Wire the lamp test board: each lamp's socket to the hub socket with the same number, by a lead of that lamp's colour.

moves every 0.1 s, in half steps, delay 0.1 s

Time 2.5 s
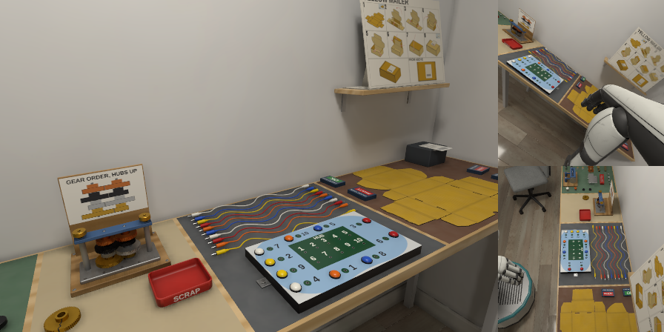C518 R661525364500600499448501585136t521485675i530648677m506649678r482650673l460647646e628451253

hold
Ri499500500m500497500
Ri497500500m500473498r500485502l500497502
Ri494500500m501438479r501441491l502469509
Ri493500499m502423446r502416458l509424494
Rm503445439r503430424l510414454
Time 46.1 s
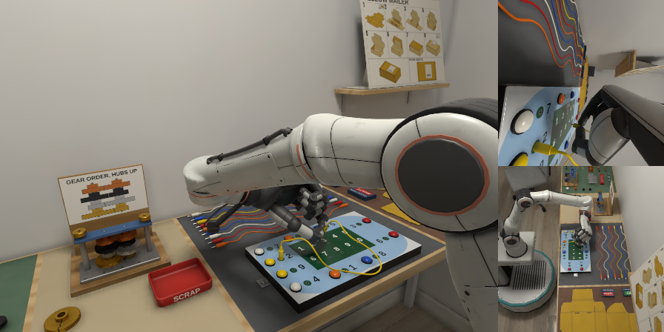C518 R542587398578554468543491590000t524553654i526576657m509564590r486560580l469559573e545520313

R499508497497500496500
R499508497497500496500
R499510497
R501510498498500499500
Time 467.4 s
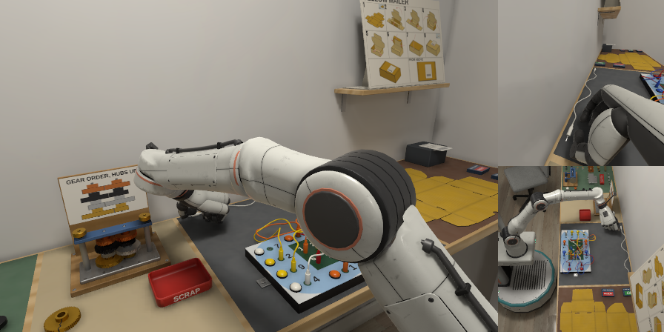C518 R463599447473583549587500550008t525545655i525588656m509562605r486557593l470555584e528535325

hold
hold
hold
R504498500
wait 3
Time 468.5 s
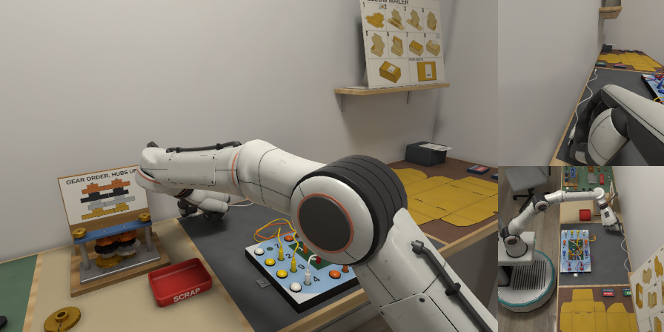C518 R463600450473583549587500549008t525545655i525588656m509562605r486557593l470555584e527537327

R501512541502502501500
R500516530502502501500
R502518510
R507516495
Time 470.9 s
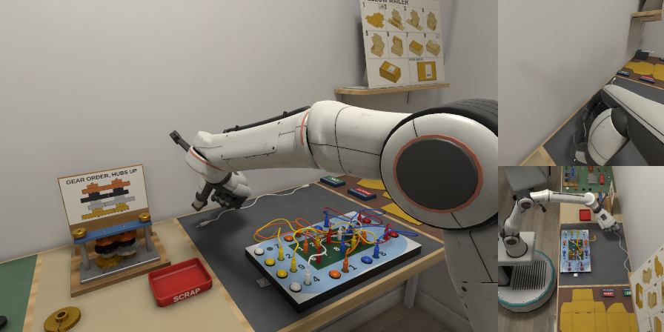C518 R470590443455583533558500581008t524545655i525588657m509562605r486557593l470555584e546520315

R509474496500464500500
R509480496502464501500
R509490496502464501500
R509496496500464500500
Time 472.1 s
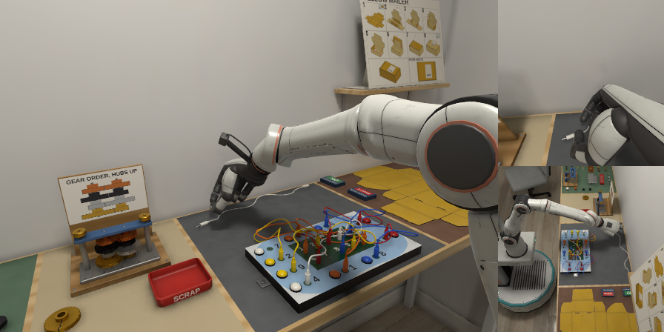C518 R473593439445583492484499599008t524545655i525588657m509562605r486557593l470555584e557519319

R498514499499492502500
R501504498
hold
hold
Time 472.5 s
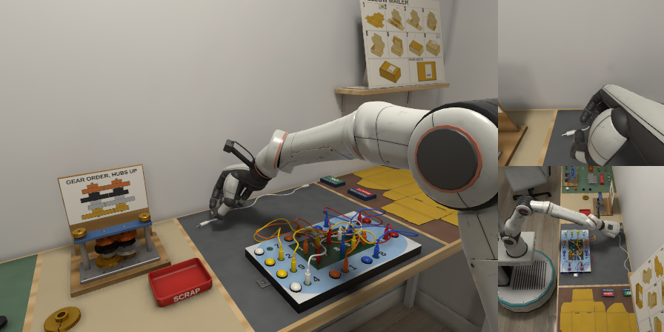C518 R473596439445583489479500598008t524545655i525588657m509562605r486557593l470555584e557521322

hold
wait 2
R499500497
hold
hold
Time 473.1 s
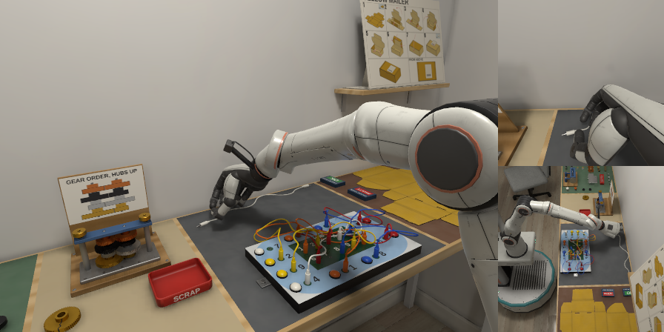C518 R473596439445583489479500598008t524545655i525588657m509562605r486557593l470555584e557521322

hold
R493500496500492500500
R482504495500484500500
R473512495500478500500
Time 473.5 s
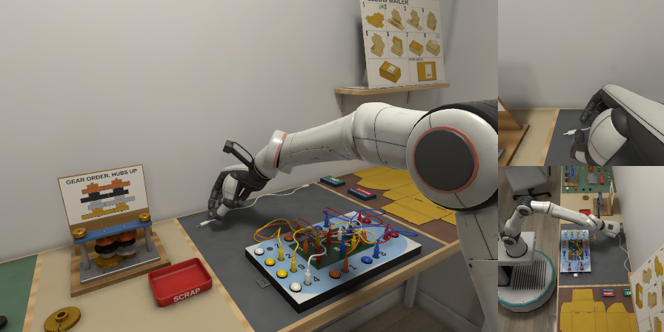C518 R471597439446583486475500597008t524545655i525588657m509562605r486557593l470555584e556521323

R471516496500476500500
R481526497500482500500
R494532499
R501530498
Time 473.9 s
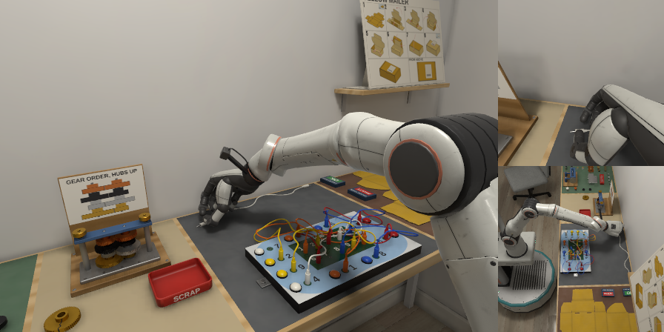C518 R466602438449583478461500592008t524545655i525588657m509562605r486557593l470555584e554526329

R503520499
R503510499
hold
hold
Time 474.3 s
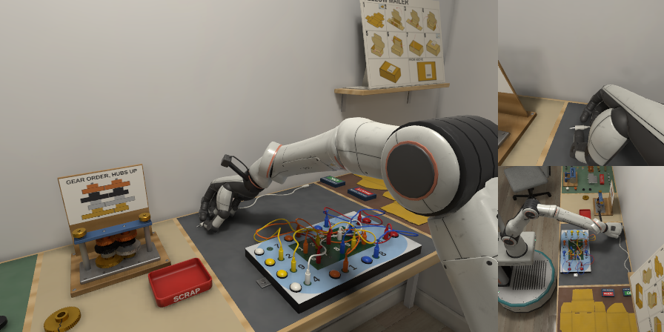C518 R466605438449583479462500592008t525545655i525588657m509562605r486557593l470555584e553526331

Rt500505500i501495500
hold
Ri500495500
Rt499503500i500495500
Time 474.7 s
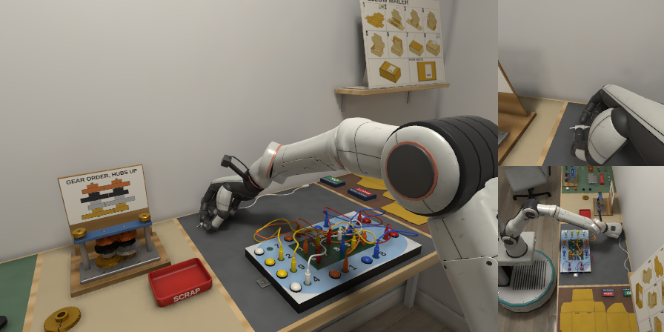C518 R466605438449583479462500592002t526549654i526584657m509562605r486557593l470555584e553526331

Ri501495500
Rt499503500i501495500
Rt499503500i501495500
Rt499504500i500499500
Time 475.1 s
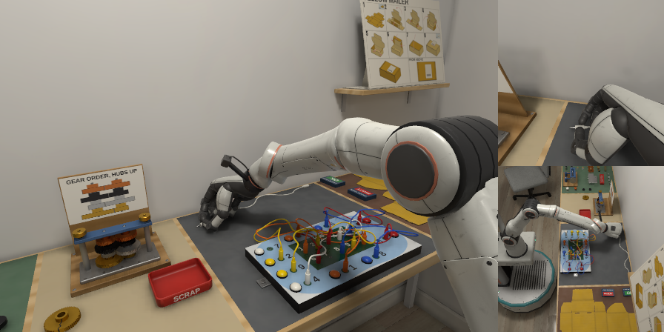C518 R466605438449583479462500592000t525551655i526579657m509562605r486557593l470555584e553526331

Rt499501499i500498498
Rt499504498i500495497m500500497r500501497l500501497
Rt500506497i501493497m500499495r500500496l501501496
Rr500500496
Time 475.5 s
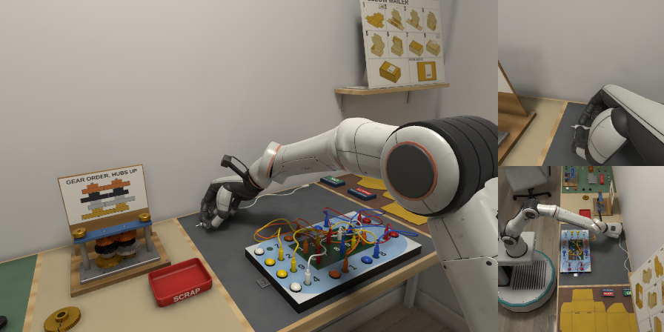C518 R466605438449583479462500592000t525552654i526577656m509562604r486558592l470556583e553526331

Rm500500495r500500496l501501496
Rm500500495r500500496
Rr500501496l501501497
Rm500500496r500501496l500501497
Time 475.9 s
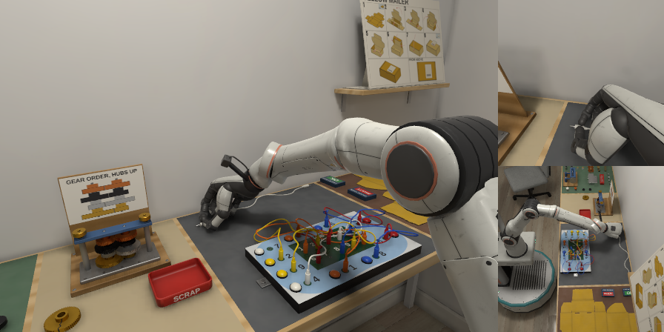C518 R466605438449583479462500592000t526552654i527577656m509562597r486557587l470557578e553526331

Rm500500496r499501496l500501497
hold
Rm500501496r499501497l500501497
hold
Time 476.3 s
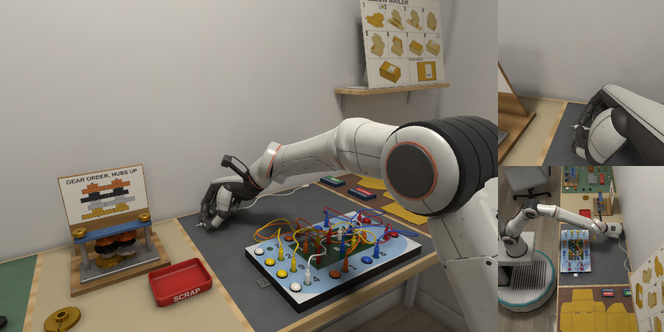C518 R466605438449583479462500592000t526552654i527577656m509562593r486558583l469558575e553526331

R500498496502502496500
R500490496505504491500m500502498r500502498
R502476492507508481500
R509462487510512476500
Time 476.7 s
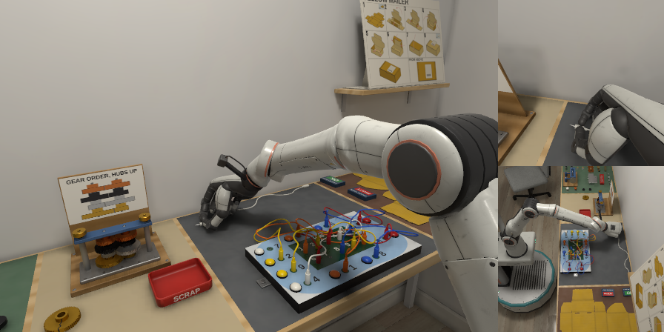C518 R467605438452586481464500593000t525553654i527577657m509564589r486560580l469559573e553526329

R527450469513514475500
R545448449510512476500
R558448436509510478500
R563452431507508479500
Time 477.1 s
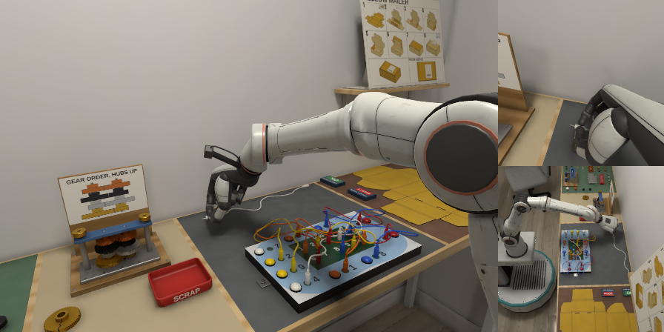C518 R474595430467594492473498596000t525553654i527577657m509564589r486560580l469559573e555519317

R565452430504508479500
R565452430504508479500
R566452428504508479500
R566452428502508479500
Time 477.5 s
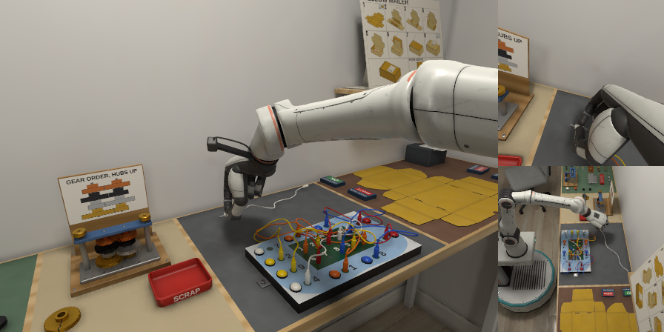C518 R489586416479598499479496598000t525553654i527577657m509564589r486560580l469559573e564512298

R566452428503508477500
R566452428503508477500
R565452430500508478500
R567452431500508478500
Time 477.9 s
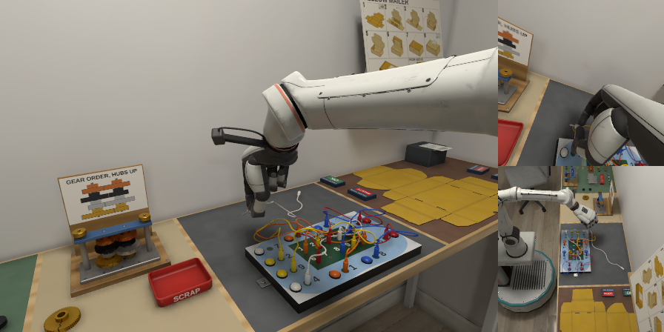C518 R503576401494600504485495599000t525553654i527577657m509564589r486560580l469559573e573510282

R565454430500508478500
R564456432500510478500
R554462443500512473500
R539474459499514468500
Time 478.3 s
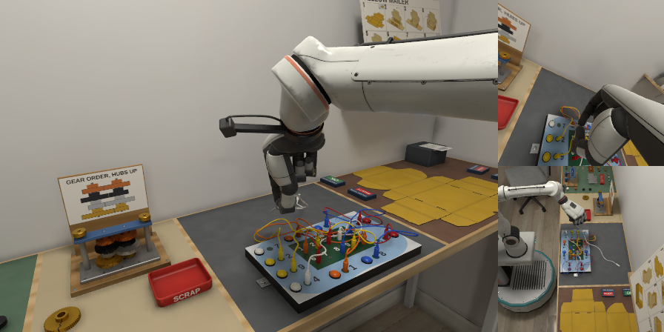C518 R518566386509599506492494600000t525553654i527577657m509564589r486560580l469559573e583511270

R513494489499516463500
R489512517499518463500
R474524534499518463500
R468530540499516463500
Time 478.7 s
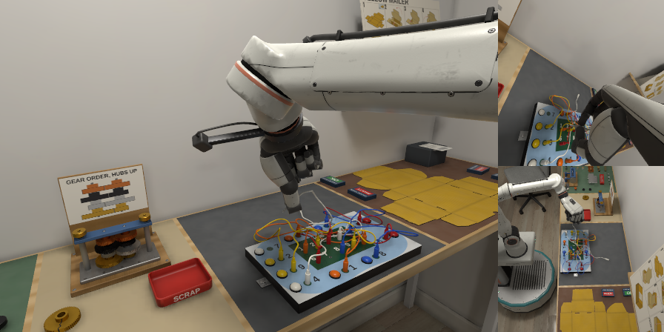C518 R521565386534594505503494600000t525553654i527577657m509564589r486560580l469559573e580510276

R468530540499516463500
R469532542497518462500
R470536541496518464500
R474542534497516467500
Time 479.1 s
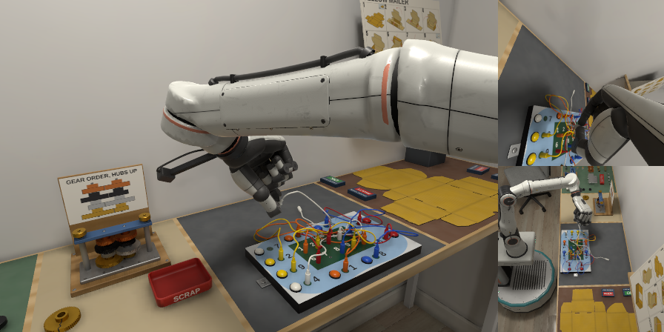C518 R515571394557582497514493599000t525553654i527577657m509564589r486560580l469559573e559511294

R484550523496516469500
R491558513495514470500
R496560507497512476500
R501552503497508480500
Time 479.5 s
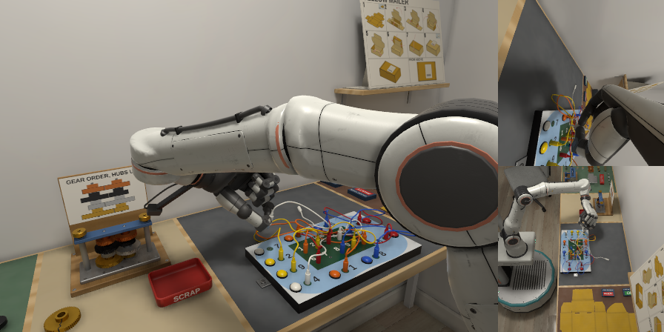C518 R512581398573567487524492597000t525553654i527577657m509564589r486560580l469559573e541519308

R503536499497506487500
R503522499499504493500
R503510499t500505498
Rt499503499i500497499
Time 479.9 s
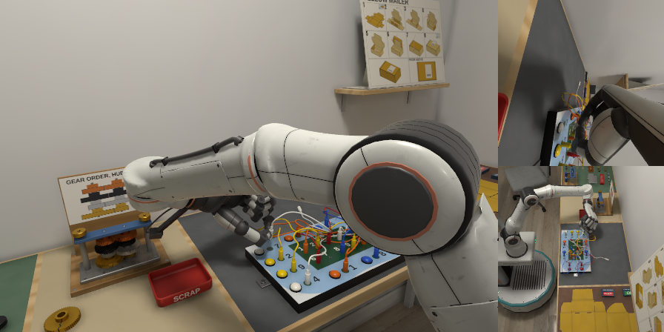C518 R512588398578560483527491596000t525553654i527577657m509564589r486560580l469559573e535524313

Rt499502499m500499503r500500501l501499501
Rm500499504r500499503l501499502
Rm500499504r500499503l501499503
Rm500499503r500499503
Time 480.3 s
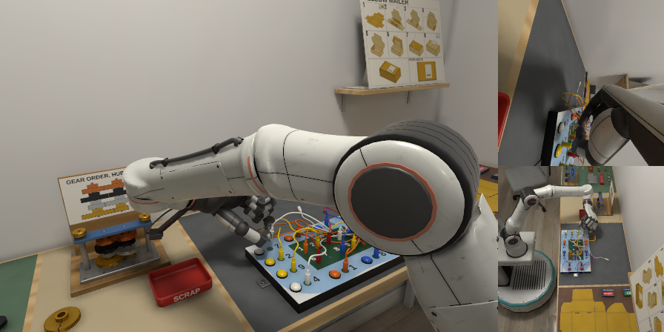C518 R512588398578560483527491596000t524552655i526577657m509563592r486560582l469558574e534525313

hold
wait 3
R502498501
hold
hold
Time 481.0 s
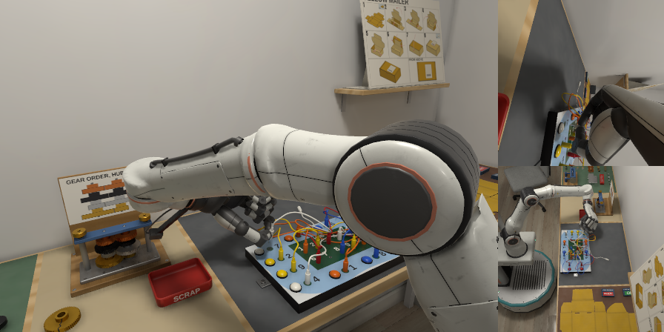C518 R512588399578560483527491596000t524552655i526577657m509562594r486559584l469558576e534525313

hold
R504502500495500497500
R504506502489500494500
R503508504486502493500
R501508503488502494500
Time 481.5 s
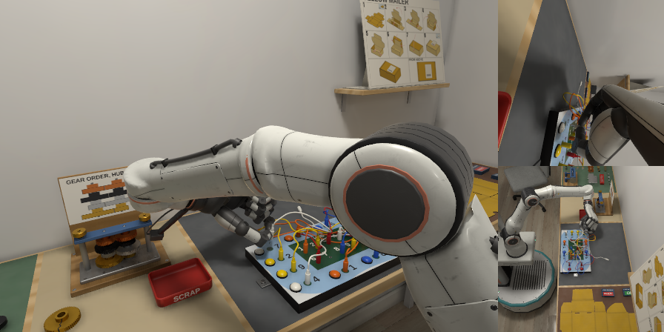C518 R512589399579558481527494596000t524552655i526577657m509562594r486559584l469558576e533526315

R502510501493500496500
R503508499
R503508499
R503508499
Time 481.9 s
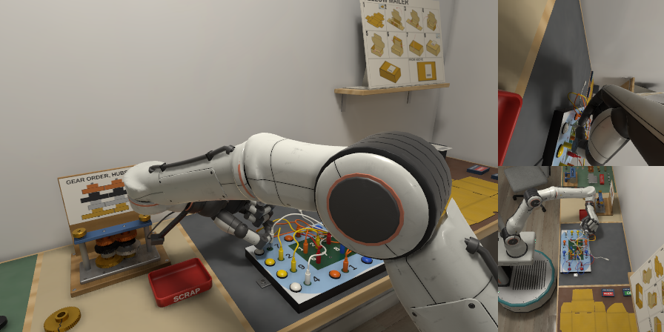C518 R512591399581554477528499596000t524552655i526577657m509562594r486559584l469558576e531528317

R503506499
hold
hold
hold
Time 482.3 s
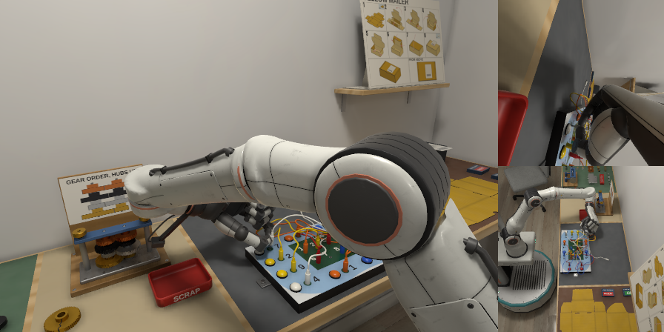C518 R513592399581554477527499596000t524552654i526577657m509562594r486559584l469558576e531528317

hold
R499498497513500497500t502505498i501496497m500500501
R498500495524500497500t502507497i501494496m500501499r499501499l500500499
R500504496t502508497i501493496m500501497r499501497l500501498
R503508499t502510496i502491495
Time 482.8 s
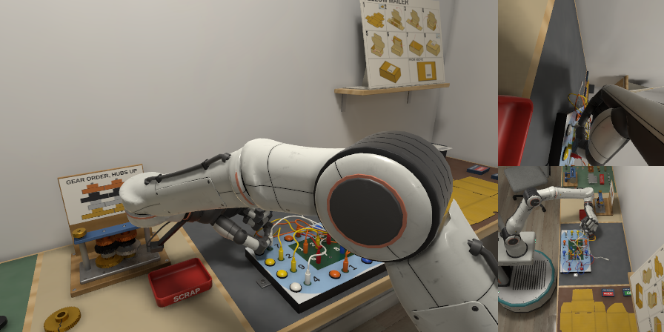C518 R512593399582555483527489596000t524552654i526577657m509563593r486559583l469558575e531528316

R502510501500500500500t502511495i502490494m500501497r500501497l500501498
R503508499t503513494i503488493
R503504499t503514493i503487492r500501498
Rt504515493i503485491m500500499l501500499
